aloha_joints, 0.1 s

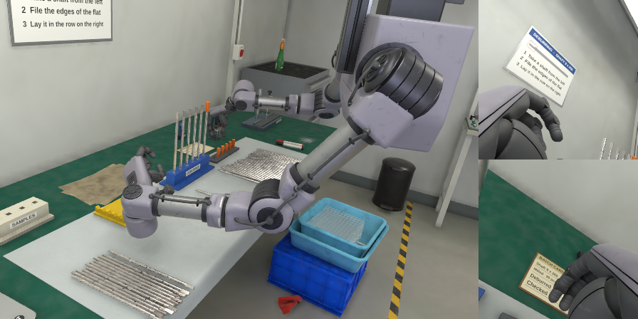R joints -4 53 90 33 -57 36, 458 -618 120, -3 0 -100, 87 -49 -3, 26, tips 15 27 124, 22 68 125, 5 67 125, -11 40 66, -27 38 60. L joints 27 -7 58 105 -72 -48, 550 -76 199, -20 -98 -9, -74 21 -64, 9, tips 15 -29 108, 22 -63 109, 5 -43 74, -11 -40 66, -27 -38 59. Torso joints 479. Base. Camera 258 923 646, 6 -93 -38, -99 -11 11
[0.473, -0.124, 1.017, 1.825, -1.248, -0.837, 0.09, 0.015, -0.029, 0.108, 0.022, -0.063, 0.109, 0.005, -0.043, 0.074, -0.011, -0.040, 0.066, -0.027, -0.038, 0.059, -0.066, 0.929, 1.575, 0.569, -0.987, 0.631, 0.27, 0.015, 0.027, 0.124, 0.022, 0.068, 0.125, 0.005, 0.067, 0.125, -0.011, 0.040, 0.066, -0.027, 0.038, 0.060, 0.479, 0.000, 0.000, 0.000]

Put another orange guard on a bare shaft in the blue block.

[0.475, -0.124, 1.014, 1.826, -1.248, -0.838, 0.09, 0.016, -0.029, 0.108, 0.023, -0.063, 0.109, 0.005, -0.043, 0.074, -0.012, -0.041, 0.065, -0.027, -0.038, 0.059, -0.093, 0.907, 1.498, 0.574, -0.871, 0.579, 0.27, 0.015, 0.027, 0.124, 0.023, 0.068, 0.125, 0.005, 0.068, 0.126, -0.012, 0.040, 0.065, -0.027, 0.038, 0.060, 0.479, 0.000, 0.000, 0.000]
